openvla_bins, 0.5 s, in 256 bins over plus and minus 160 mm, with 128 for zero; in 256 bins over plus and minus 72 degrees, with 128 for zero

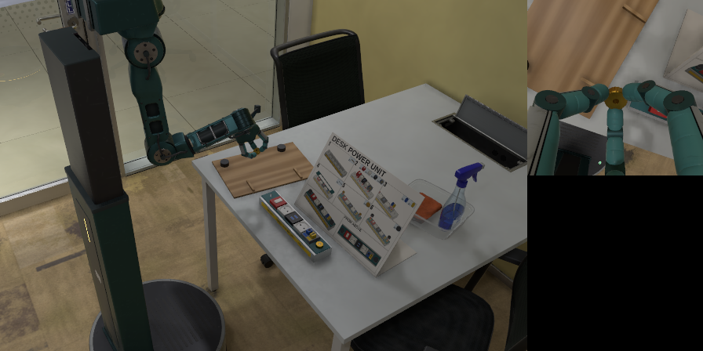R -26 -92 1935, 32 54 78, 46 63 -63, 19, tips 0 -17 152, 16 9 151, -16 9 152. Base. Camera 1323, 2 -78 -62

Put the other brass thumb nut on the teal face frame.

158 203 140 108 109 141 7 128 128 128 128 128 128 128 128 128 128 128 128
